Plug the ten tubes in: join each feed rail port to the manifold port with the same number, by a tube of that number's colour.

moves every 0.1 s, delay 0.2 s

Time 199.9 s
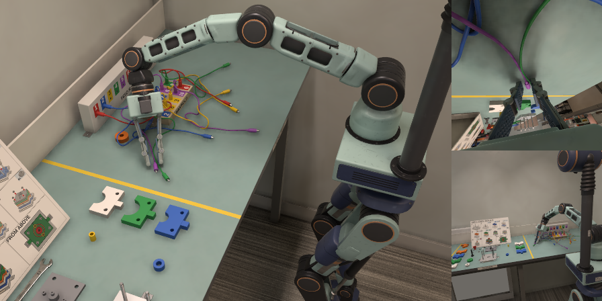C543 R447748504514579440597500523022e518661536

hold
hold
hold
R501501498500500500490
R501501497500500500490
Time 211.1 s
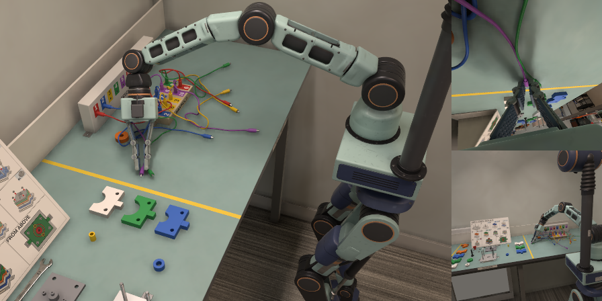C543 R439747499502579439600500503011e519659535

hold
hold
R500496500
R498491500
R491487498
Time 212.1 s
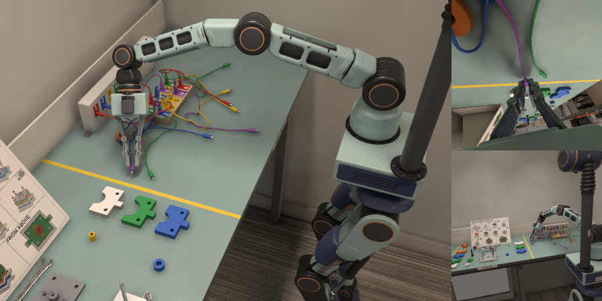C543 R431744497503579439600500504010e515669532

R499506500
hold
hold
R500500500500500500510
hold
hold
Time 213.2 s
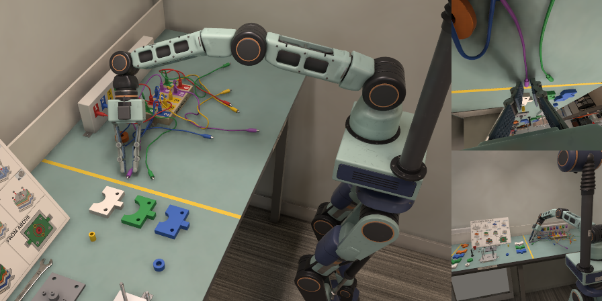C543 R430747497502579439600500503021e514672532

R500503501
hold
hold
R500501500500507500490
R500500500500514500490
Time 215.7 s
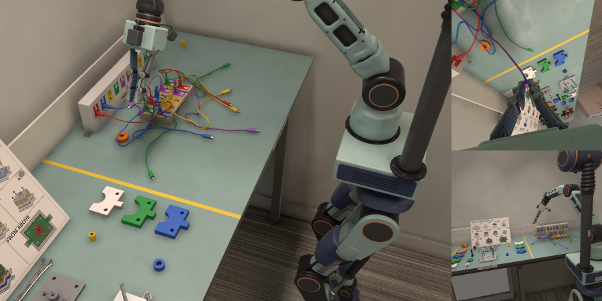C543 R441690511475586456581493441011e547620527

R519472547501521498500
R519481551500521499500
R517491555500522500500
R513500555499522500500
R505514554499522501500
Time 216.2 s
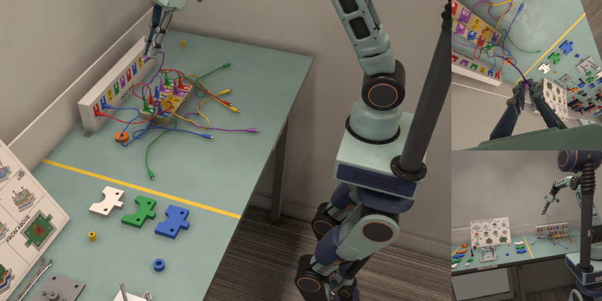C543 R451674533464587468554491416011e559613528

R496526549499521502500
R487537540498521503500
R481543532497521503500
R477549526497521504500
R475550521497521505500
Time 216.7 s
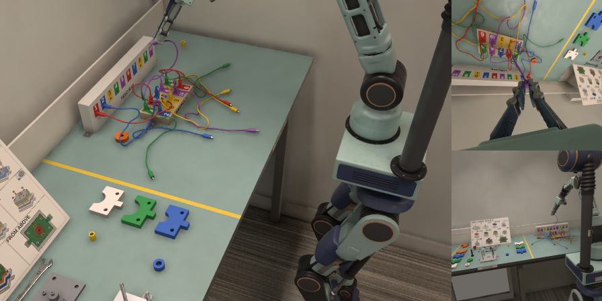C543 R450686562450585483512488402011e559613532

R476552517496521506500
R476554516495520506500
R477556514496517506500
R479555511497513506500
R479549508498509504500
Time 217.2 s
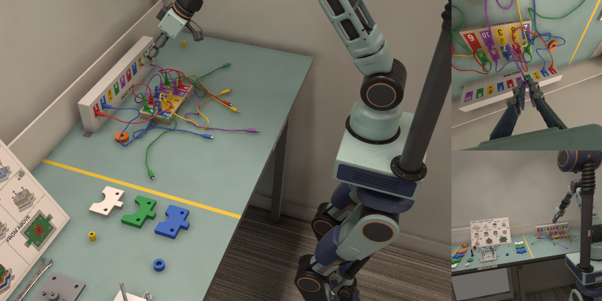C543 R437714573439579497476478405011e547623537

R478539507499505502500
R479523505
R484510504
R492502502
hold
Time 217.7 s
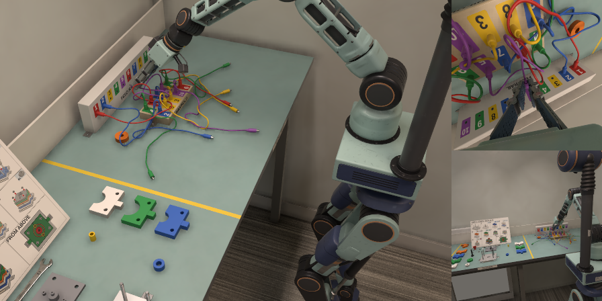C543 R426734578436577502466474409011e537633542

hold
hold
hold
hold
hold
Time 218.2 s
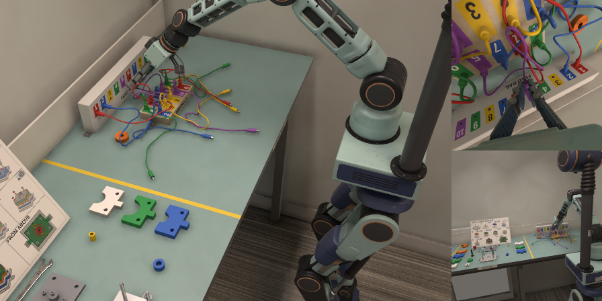C543 R424735578435576502466474409011e536635542

hold
R498500501500497501500
R496500502500495502500
R496500503
R497500502
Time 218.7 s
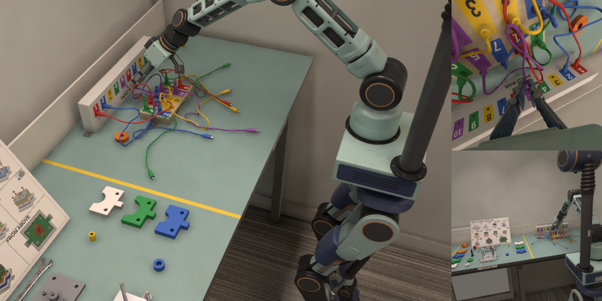C543 R423735579434576500470474408011e536636545

R497499500
R496500501
R496500502501500501500
R495500502
R495499502
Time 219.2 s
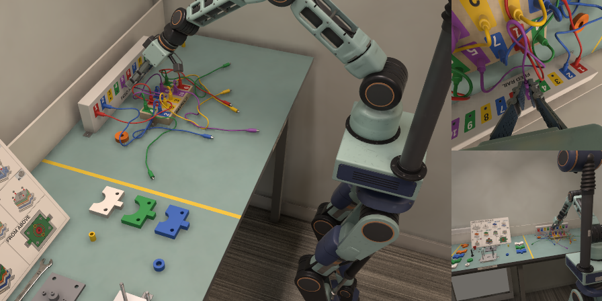C543 R422735579434575499471474408011e535637545

R494499502
hold
hold
R490498504501501503500
R486497506
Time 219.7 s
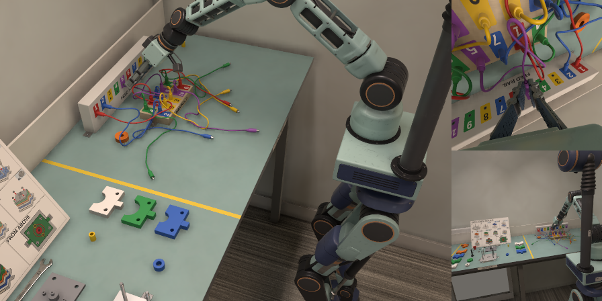C543 R422735580434575499471474408011e535638545

R484496507501501503500
R482496507502501504500
R483497506
hold
R485498505
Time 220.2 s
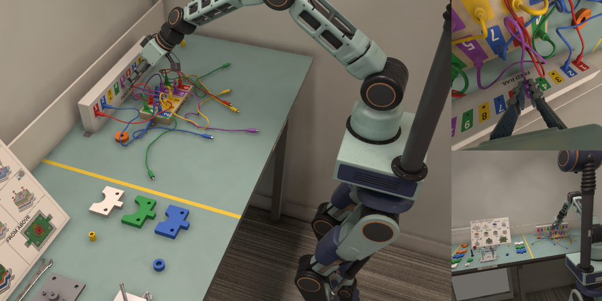C543 R420735580434575499471474408011e533640545

hold
R484499505
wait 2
R485499505
R489499503501501503500
R494499502501501502500
R498500500500500501500
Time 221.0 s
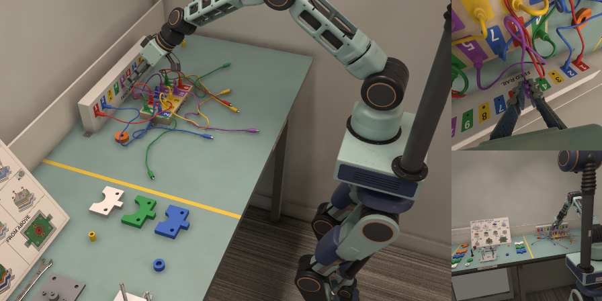C543 R420735580434575500471474408011e533639545

R500500499500500500500
R501500499
hold
hold
R501500499500500500511
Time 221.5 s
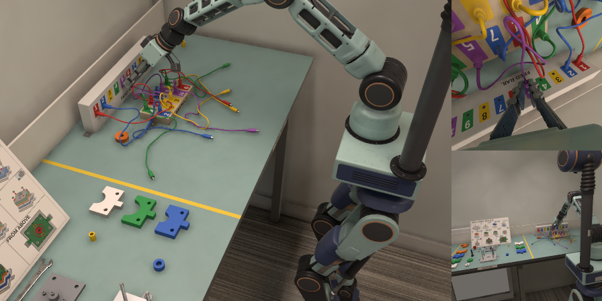C543 R420735580434575500471474408011e534638545

hold
hold
hold
R502498500
R506493500
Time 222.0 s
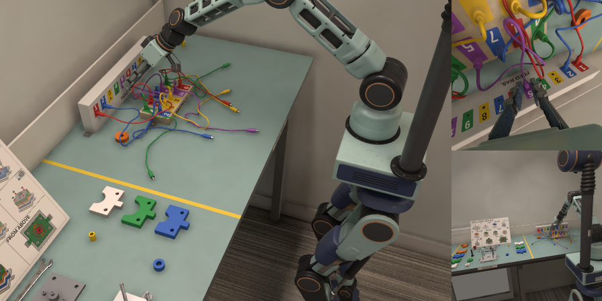C543 R421735580434575500471474408022e534638545

R513485499501498499500
R520475497504494497500
R523470495509487495500
R522470491515478492500e515481488
R519473488518472489500
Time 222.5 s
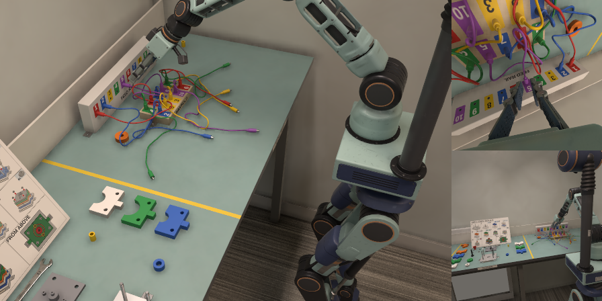C543 R429725579437577499480482404022e541630542

R516475485519469488500
R514478481518467488500
R514482478516466488500
R515488477515465489500
R517493477513465489500
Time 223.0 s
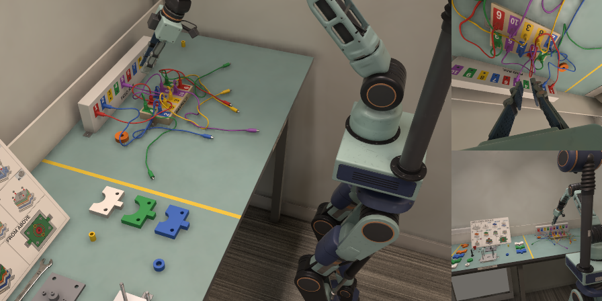C543 R438712570455589496536514408022e545624535

R520498478511465489500
R521503479509464489500
R521506480507464489500
R522509481506463489500
R521511482503463489500
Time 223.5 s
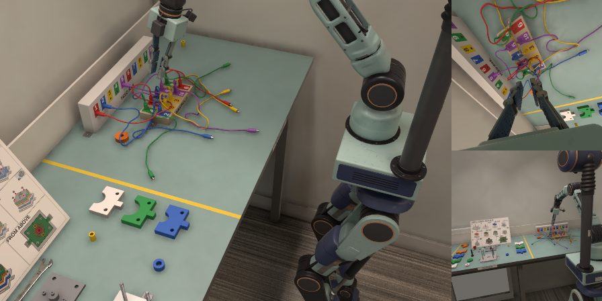C543 R448711560475597493585518450022e545623533

R521511482501463489500
R521512483500464489500
R521513483498463489500
R520513483495463489500
R520514484493464488500
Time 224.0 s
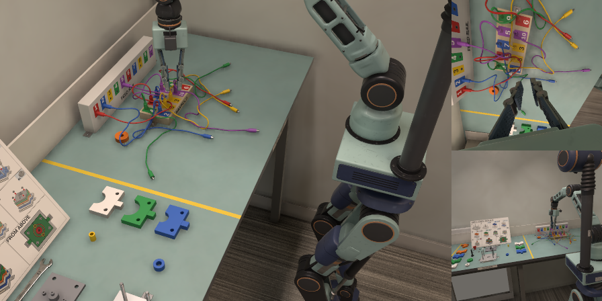C543 R461717549504599489597499525022e541627534

R519515484490465487526
R517516485487466485500
R516518486485468484500
R517520485483470484500
R517524485484475486500
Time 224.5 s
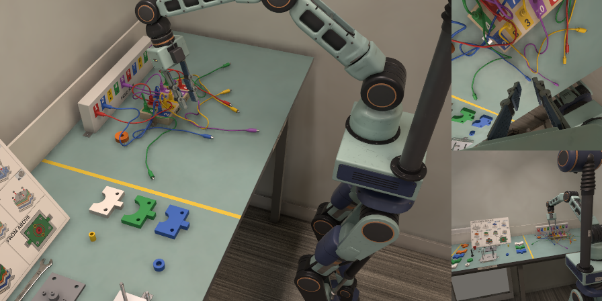C543 R471726541538591483559490580045e529642538

R516528487488483489500
R513527490492490493500
R507521495496496497500
R503513498
R501506499
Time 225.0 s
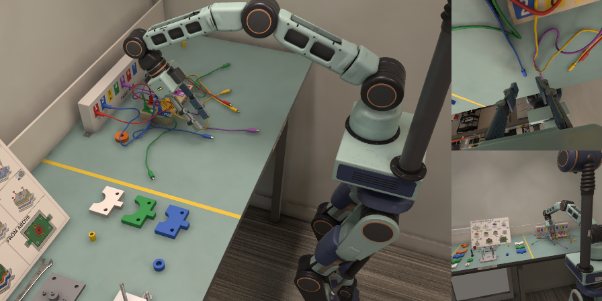C543 R479739535559579480532500595048e521657538

hold
hold
hold
R501504499500500500474
R503508498
R503513498
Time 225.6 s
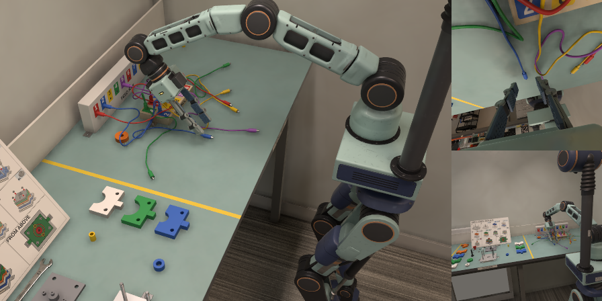C543 R479741535558579480532500595048e521658539

R502516499
R500514500
R500509500
R500504500
hold
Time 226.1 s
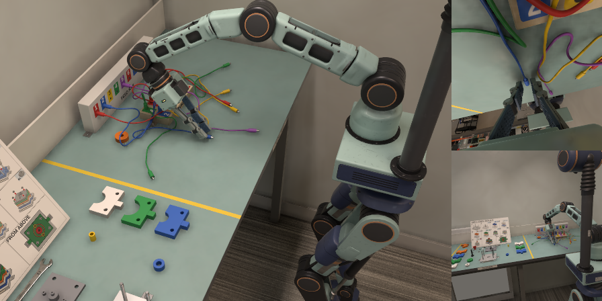C543 R480747534559578480532500595022e520660539

hold
R500500500500500501478
hold
hold
hold
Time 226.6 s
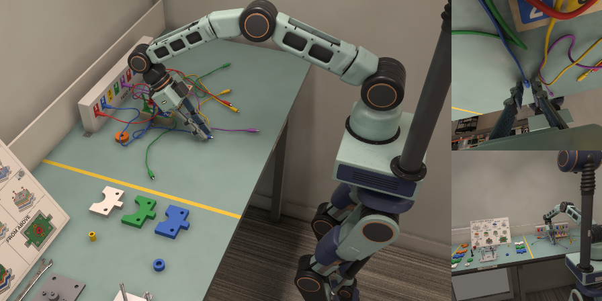C543 R480748534558579480532501595012e520659539

hold
R500500500
hold
hold
R500494500
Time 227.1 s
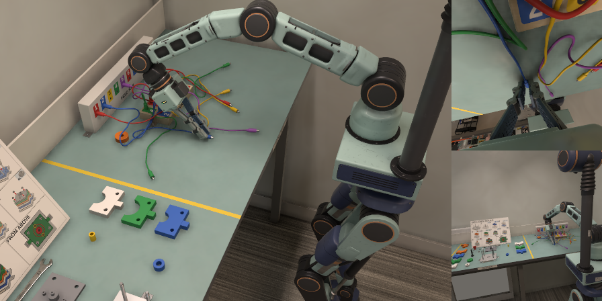C543 R480748534558579480532500595011e520659539

R501485500
R504473499500499501500
R508463498499497502500
R516455497496491505500e526456502
R523452496493485509500e537446502
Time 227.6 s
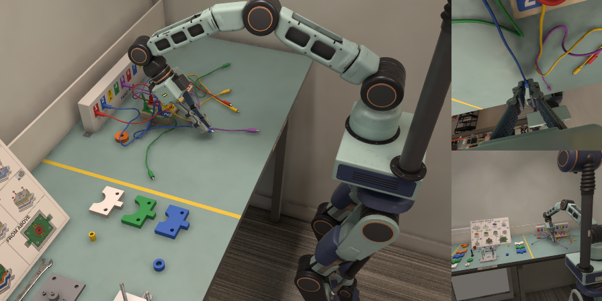C543 R482737534557580481530501595011e524651538

R528455496492480512500e545444498
R528458497492476514500e549447495
R521458502492473514500e546457495
R511457510493472513500
R500459518494471512500
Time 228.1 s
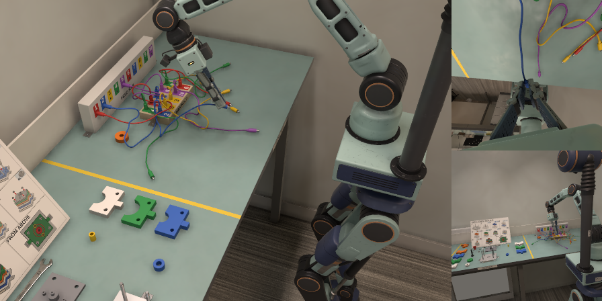C543 R495713533542590489488517598011e548622537

R491462522495471512500
R484465525497470512500
R480467527498469511500
R477471528500469511500
R475474529501469510500
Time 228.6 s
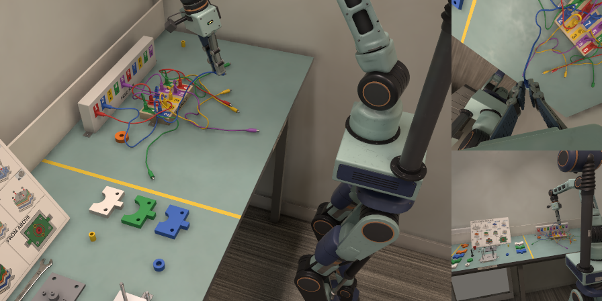C543 R490692545523597500434516573011e560614537

R473478530502468509500
R471484530503469509500
R470490532505469508500
R470496532506469508500
R470506531508469507500
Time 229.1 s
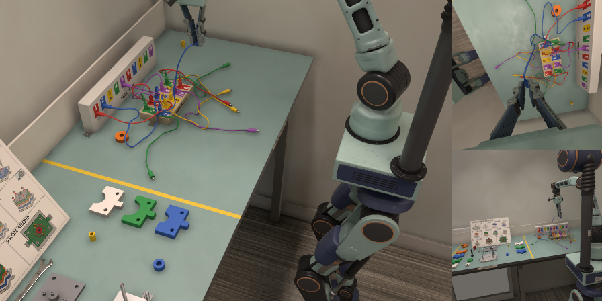C543 R476682559505599511404501529011e560615540

R470514530509469506500
R471522527510468506500
R473528526511469505500
R475532523513469504500
R476535521514470503500
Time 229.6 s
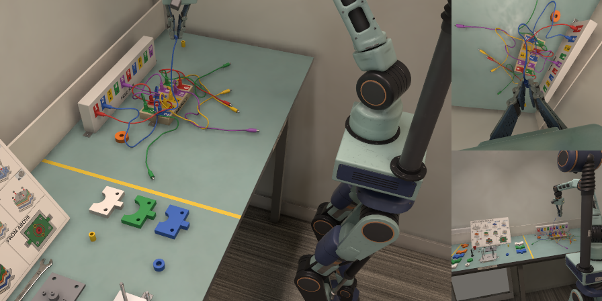C543 R458689577481595524407491465011e558619547

R477537519515471503500
R479538519516471502500e498508514
R479539518517472501500
R480541516517474501500
R480547513517476500500
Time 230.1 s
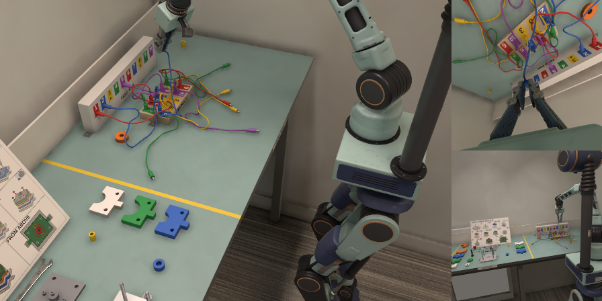C543 R446709588462585535440505420011e556624554

R482549510515481500500
R481546507510487500500
R480537506506493500500
R482523506
R486511505
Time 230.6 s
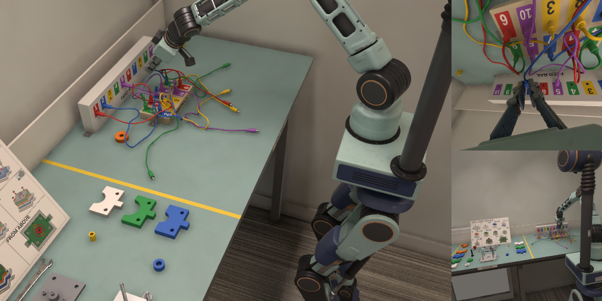C543 R434732594450577540466526409011e544634556

R493503503
hold
hold
hold
R498499500
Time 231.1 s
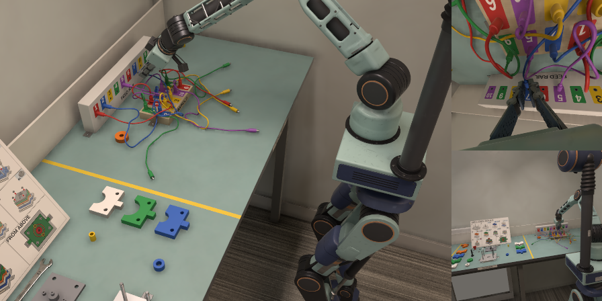C543 R430735596450576541466526409011e541638557

R497499501
R496500502
R497500502
R497500501
R496500501500499501500
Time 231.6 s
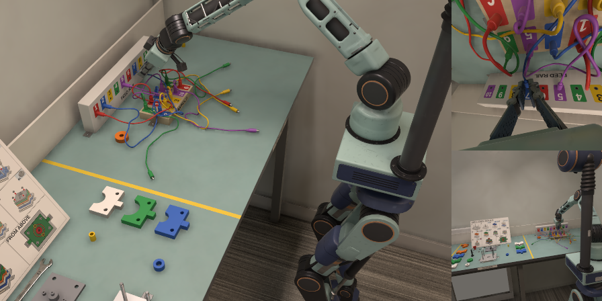C543 R429734596450576541466526410011e541639557

R496500501
R496500502
R495499502
R495499501501500501500
hold
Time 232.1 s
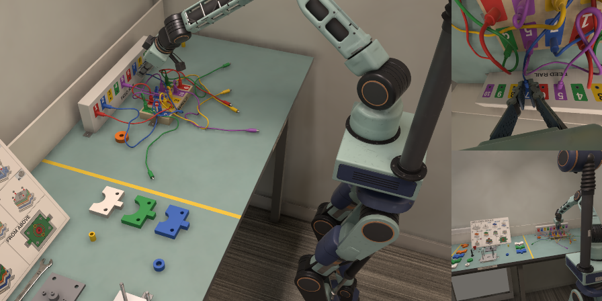C543 R428734597450577540467526409011e540640558

hold
R491498503500499502500
R486497504501499503500
R484496505
R484496505501498504500
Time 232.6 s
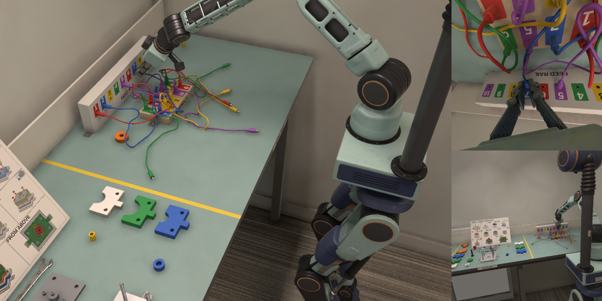C543 R427734597450576541467526409011e539641558

R485496504
R485497504
hold
R485498505
R485499505
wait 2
R485498504
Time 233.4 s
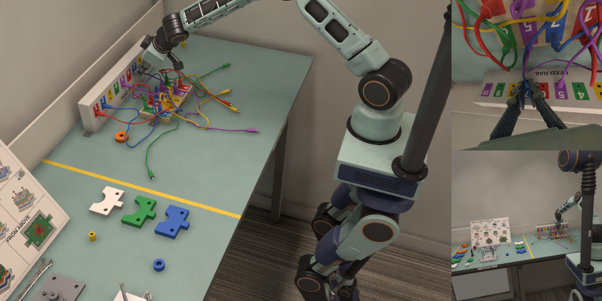C543 R426735597449576540467526409011e539643559

R489499503501499503500
R494499501501500502500
R498499500500500501500
R500500499500500500500
R501500499
hold
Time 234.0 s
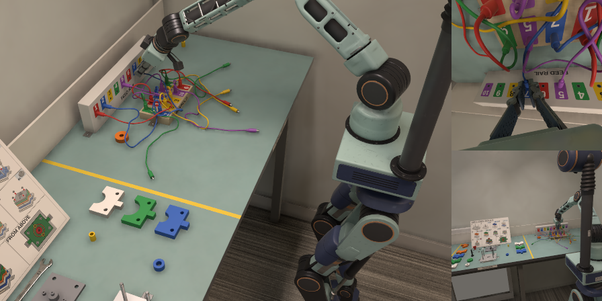C543 R426734597449576540467526409011e539641558

hold
R501500499500500499511
hold
hold
hold
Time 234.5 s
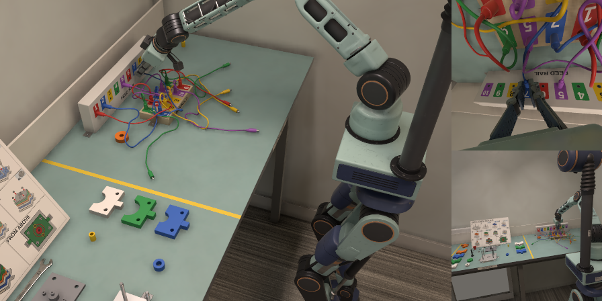C543 R427735597450577540467526409021e539641558

R502498498
R505493496
R509484491498502501500
R513475484496505502500
R514471478491511503500
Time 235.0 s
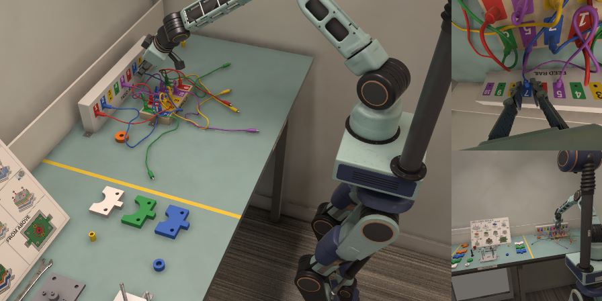C543 R429731595450577540466525409022e542638557

R511471475483519504500e515485498
R507473474478525505500
R504478475477528505500
R500482473477530504500
R497484472477531503500
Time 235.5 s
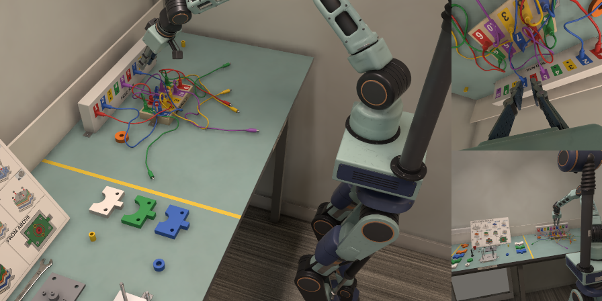C543 R435716582457584532434495425022e548629554

R496488473478531503500
R497491471479532502500
R498494471481532500500
R499497470482533499500
R500500470482534499500
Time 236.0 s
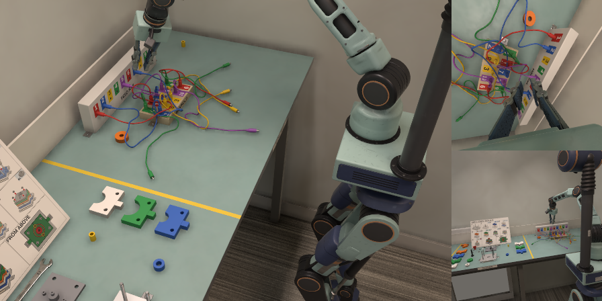C543 R434710566469593518406472483022e542632549

R502502470483534498500
R503503470484534497500
R503505470485535495500
R503507470485535494500
R503508471486535493500
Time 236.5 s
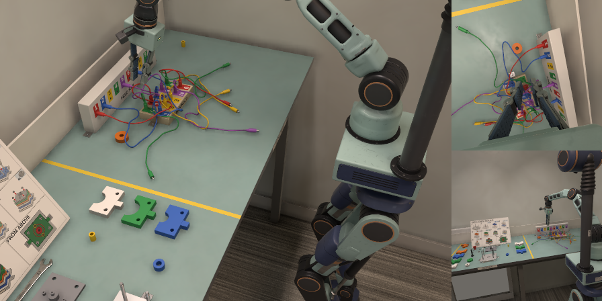C543 R435711549482598503416483552022e535636543

R504508472488535492500
R504508471489536491500
R504510471489535490500
R504510472490535489500
R504511472491536488500
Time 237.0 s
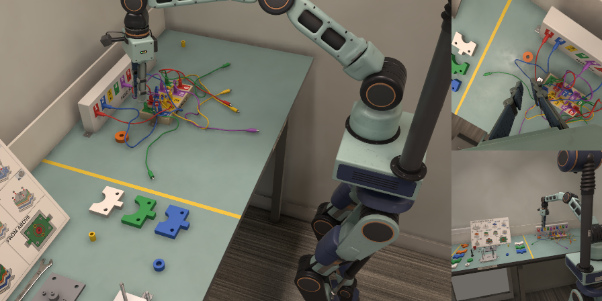C543 R437715533495599488467510594022e528643537

R504511471492535487500
R504511472493535486500
R504512472494535484500
R504513472495534483526
R504513472496533483500
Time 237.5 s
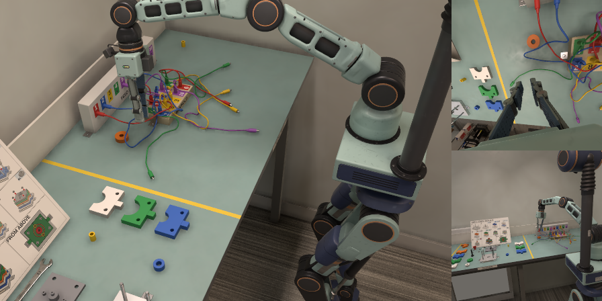C543 R439721518508596473536522590022e521652532

R504515471497533482500
R504519470498532482500
R504524470498526484500
R505527473499518488500
R504525480500509494500
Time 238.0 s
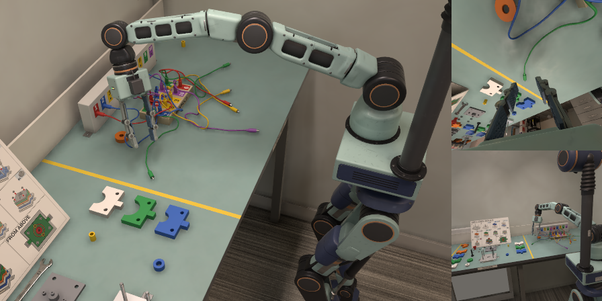C543 R442731502520590460585505553048e516663527

R502520489500504498500
R501513496
hold
hold
hold
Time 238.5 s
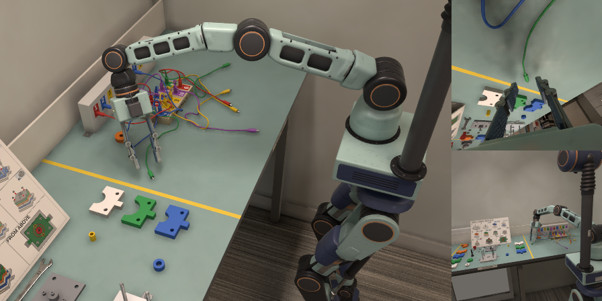C543 R443740496522588458589500545048e515665526

hold
R501504498500500500474e501500504
R503509497500501500500
R503514498
R501516498
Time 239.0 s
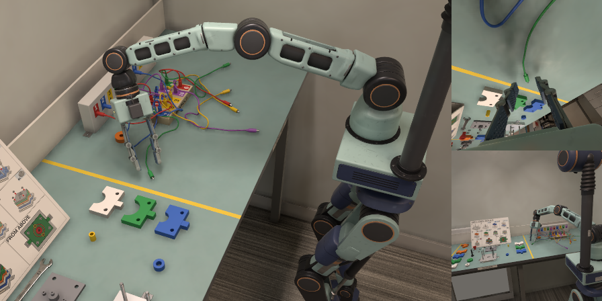C543 R444742495521588458589500545038e515665527

R500514499
R500509500
R500504501
hold
hold
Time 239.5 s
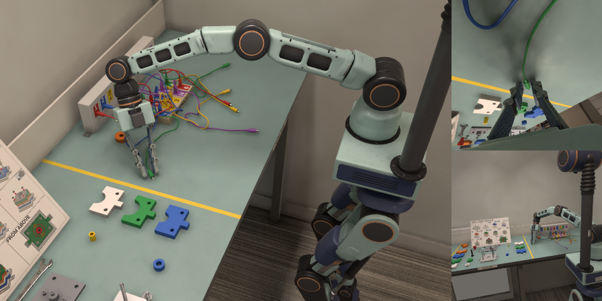C543 R444748495521588458590500545022e515666527

R500501500500500500478
R500500500
hold
hold
hold
hold
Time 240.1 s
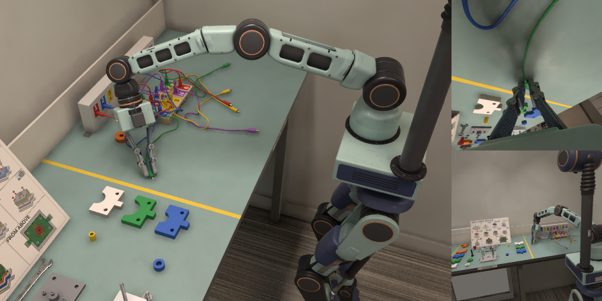C543 R444748495521588458590500544011e515666528

R500493501
R501484501500501500500
R502470504501503500500
R505460507502506499500
R509452513505513498500
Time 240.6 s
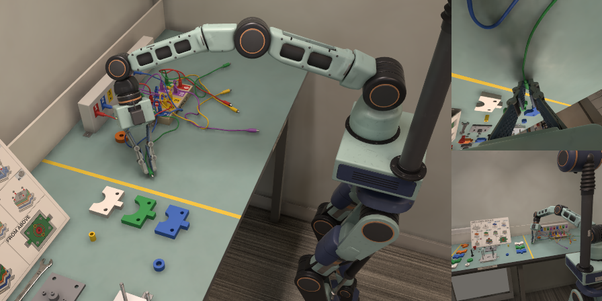C543 R444743495520588458590500543010e517661528

R512450518507521497500
R515450522508526497500
R515455524508529498500
R514458528507531498500
R513461533506531498500
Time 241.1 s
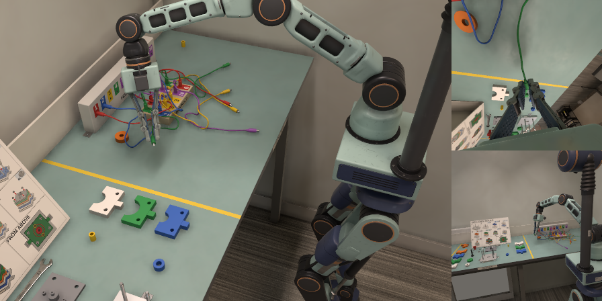C543 R450717504509592463599494509010e532634529

R510468538505531499500
R507474543504531499500
R503480547502531500500
R500487549501531501500
R495493550501532502500
